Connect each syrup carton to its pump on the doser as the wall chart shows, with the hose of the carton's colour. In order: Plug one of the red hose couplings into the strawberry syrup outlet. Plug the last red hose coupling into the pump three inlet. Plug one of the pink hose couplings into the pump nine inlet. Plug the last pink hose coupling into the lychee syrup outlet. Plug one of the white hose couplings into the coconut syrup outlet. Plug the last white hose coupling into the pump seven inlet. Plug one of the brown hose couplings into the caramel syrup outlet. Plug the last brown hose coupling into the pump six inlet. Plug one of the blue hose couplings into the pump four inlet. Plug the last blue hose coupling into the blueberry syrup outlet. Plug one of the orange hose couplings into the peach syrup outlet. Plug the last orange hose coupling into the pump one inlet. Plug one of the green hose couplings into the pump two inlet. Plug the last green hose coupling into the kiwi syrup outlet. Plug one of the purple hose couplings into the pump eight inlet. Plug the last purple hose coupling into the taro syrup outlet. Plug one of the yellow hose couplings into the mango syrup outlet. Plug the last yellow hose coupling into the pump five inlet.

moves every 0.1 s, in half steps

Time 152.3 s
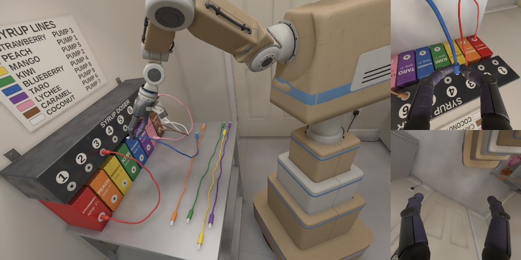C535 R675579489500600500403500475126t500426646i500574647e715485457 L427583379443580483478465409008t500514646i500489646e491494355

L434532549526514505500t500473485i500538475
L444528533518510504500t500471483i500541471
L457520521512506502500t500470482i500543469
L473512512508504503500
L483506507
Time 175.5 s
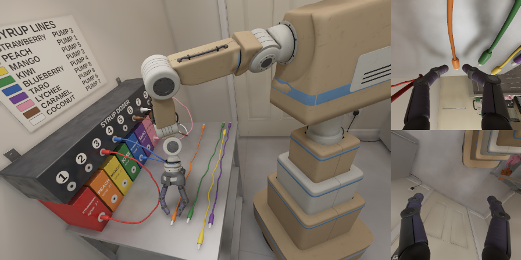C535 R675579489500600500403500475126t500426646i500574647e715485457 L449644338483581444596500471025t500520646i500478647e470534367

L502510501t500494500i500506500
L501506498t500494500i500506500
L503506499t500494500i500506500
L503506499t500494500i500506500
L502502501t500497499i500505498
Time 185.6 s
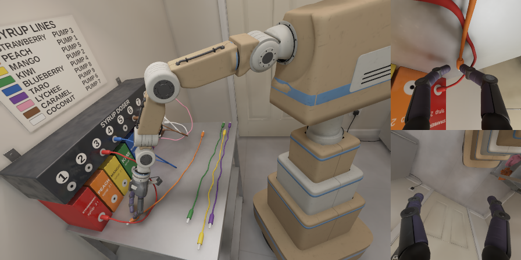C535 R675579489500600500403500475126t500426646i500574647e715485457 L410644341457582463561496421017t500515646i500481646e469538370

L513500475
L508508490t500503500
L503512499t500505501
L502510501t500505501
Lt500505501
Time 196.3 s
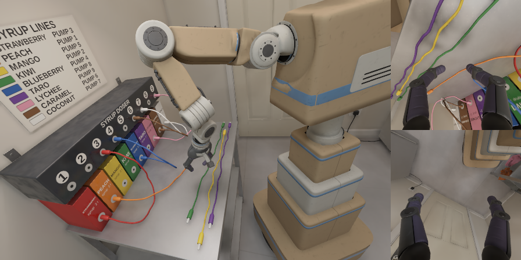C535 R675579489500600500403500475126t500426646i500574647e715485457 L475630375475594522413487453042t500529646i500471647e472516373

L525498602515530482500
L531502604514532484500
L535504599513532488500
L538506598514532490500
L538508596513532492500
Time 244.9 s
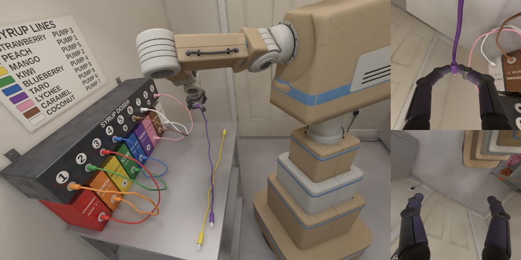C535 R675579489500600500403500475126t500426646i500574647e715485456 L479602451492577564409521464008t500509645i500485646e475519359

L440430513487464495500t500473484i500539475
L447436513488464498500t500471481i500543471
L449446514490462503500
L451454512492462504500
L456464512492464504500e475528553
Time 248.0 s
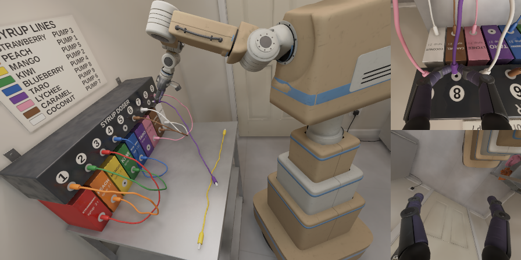C535 R675579489500600500403500475126t500426646i500574647e715485456 L431590462443581515474500403009t500510646i500485646e476506405

L484492498497494490500
L481494500497496490500
L482496502
L482496504
L483494505
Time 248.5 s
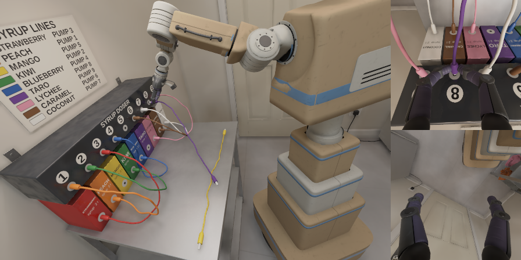C535 R675579489500600500403500475126t500426646i500574647e715485456 L426590463447584512477500403009t500510646i500485646e476507407

L484496503
L487496502
L487496502t500483491i500526487
L487498502t500480490i500530484
L489498500t500477487i500534480
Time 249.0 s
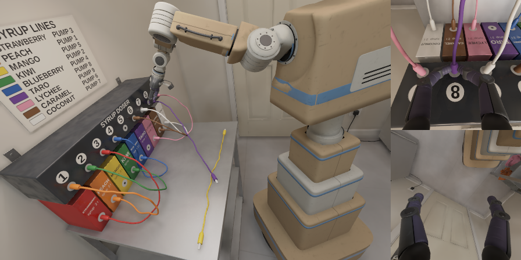C535 R676579489500600500403500475126t500426646i500574647e715485456 L423590464448584512477499403008t500510645i500485646e476508409

L489498500t500475485i500538477
L486500504t500472483i500541473
L482500504t500471482i500542471
L475500504
L473500505t500471481i500542472
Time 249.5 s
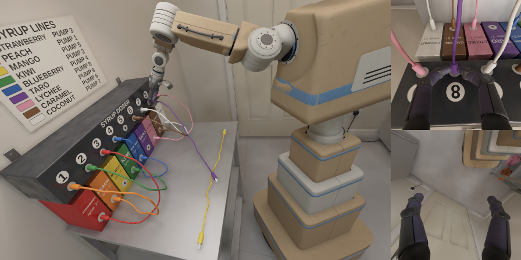C535 R676579489500600500403500475126t500426646i500574647e715485456 L422590464448584512477499403007t500509645i500485645e476508410

L475502504
hold
L487498502
L496496501503498503500
L503496499
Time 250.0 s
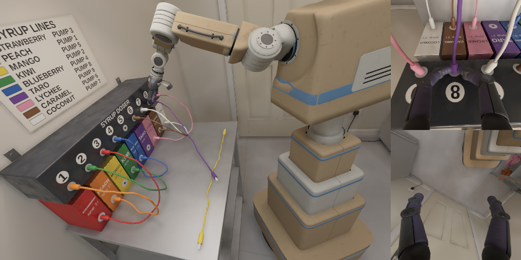C535 R676579489500600500403500475126t500426646i500574647e715485457 L421590464448584512477499403007t500509645i500485645e476509410

L508496496
hold
hold
hold
Lt500476486i500536479
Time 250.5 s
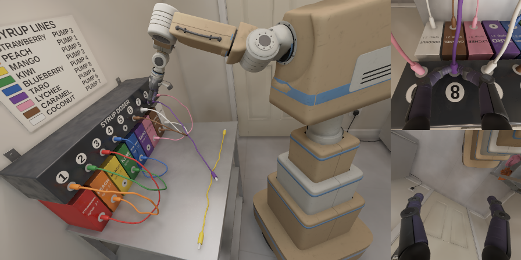C535 R675579489500600500403500475126t500426646i500574647e715485456 L422590464447584512477500403007t500509645i500485645e476508409

Lt500483491i500526487
L508494496t500494498i500510497
L508492496t500501500i500499500
L512486496t500503500i500497500
L519478494501498498500t500504499i500496499
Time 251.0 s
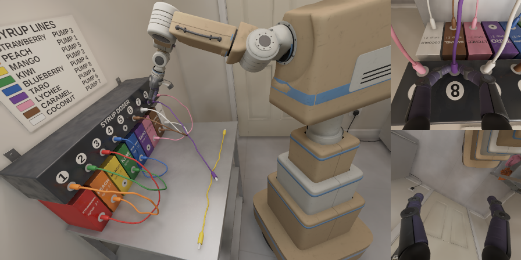C535 R675579489500600500403500475126t500426646i500574647e715485456 L423589464447584512477500403013t500512645i500483646e476507408

L527466490t500518500i500485500
L537458485501496496500i500489501
L555450477503494492500
L573448468504494489500
L585460458507492486500e507470451
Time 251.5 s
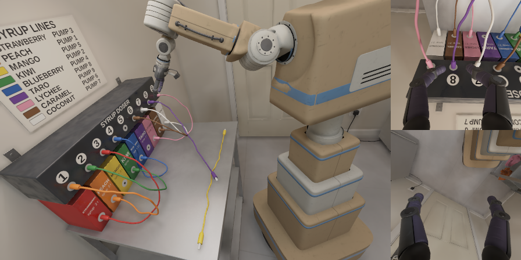C535 R675579489500600500403500475126t500426646i500574647e715485456 L437578459452587513481505402041t500529646i500472647e478501400

L589482446506488483500e513466452
L586510437504484482500e511476455
L580534435504484482500e505490461
L571550436502482482500e497502467
L568562435500480481500e488518473
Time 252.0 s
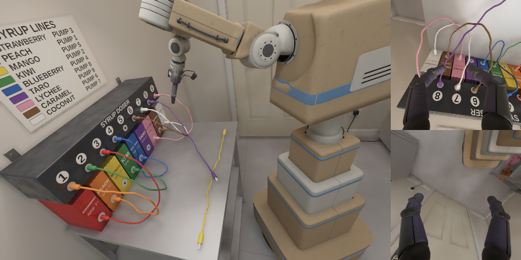C535 R675579489500600500403500475126t500426646i500574647e715485456 L458585443463592512497511401041t500529646i500472647e479497388

L560568438500478481500e480532478
L557572441501474479500
L551572446501470479500
L544570452501468479500
L535562459503468480500
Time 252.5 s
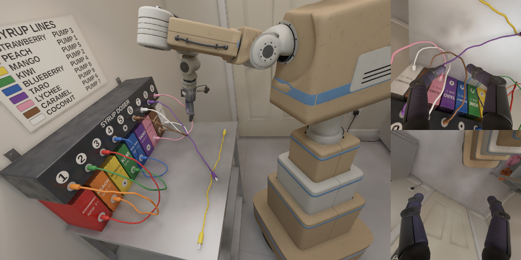C535 R675579489500600500403500475126t500426646i500574647e715485456 L472605429478597506524511404041t500529646i500472647e473508382

L528554468503468480500
L524548473503468480500
L520544473502466482500
L518538472504466482500
L516536472506466483500
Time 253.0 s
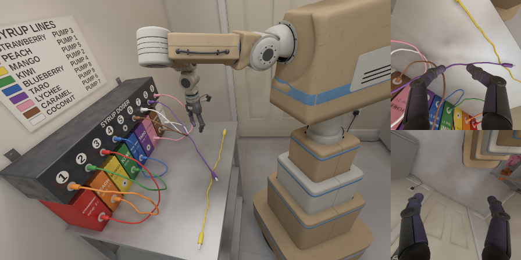C535 R675579489500600500403500475126t500426646i500574647e715485456 L478617423493600505554508416041t500529646i500472647e470518376

L513532469505464485500
L513530464507464487500
L514528460507466487500
L514526454507464487500
L514524448508464490500
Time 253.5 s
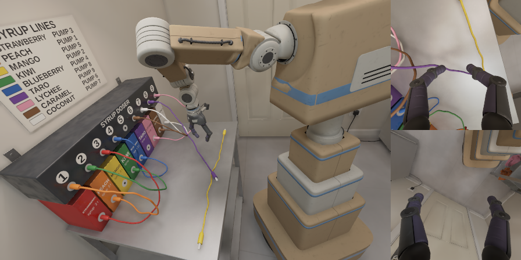C535 R675579489500600500403500475126t500426646i500574647e715485456 L481625414502600509577504436041t500529646i500472647e473514371

L515522444507464492500
L515520440507462492500
L514518437506464494500
L514516435506464496500
L515516433506462496500
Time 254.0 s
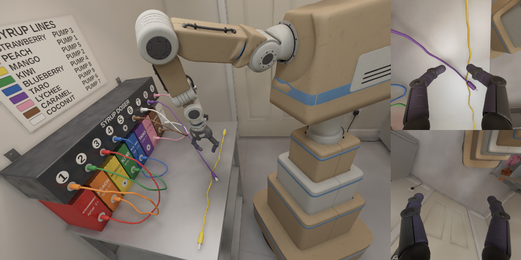C535 R675579489500600500403500475126t500426646i500574647e715485457 L485632397504598517595502469041t500529646i500472647e476510365

L516514438506462496500
L512510441505462498500
L510508446503462499500
L510506453503462499500
L510506461501464498500
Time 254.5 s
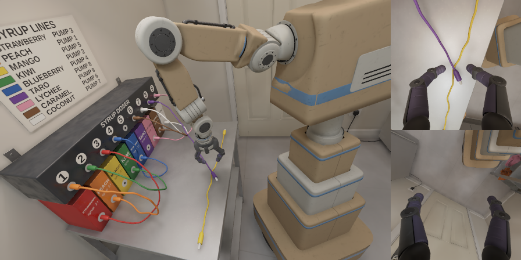C535 R675579489500600500403500475126t500426646i500574647e715485457 L488635383499598521600500504041t500529646i500472647e477511361

L508504467501464498500
L506504470500466500500
L503504473500472500500
L502504477500484500500
L500504481500490500500
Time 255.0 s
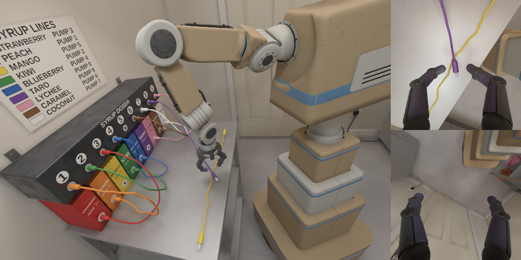C535 R675579489500600500403500475126t500426646i500574647e715485457 L488637377495598520596499527041t500529646i500472647e477514360

L502502488
L502500494
L501498496
hold
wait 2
L503512499496500511500t500490500i500505500
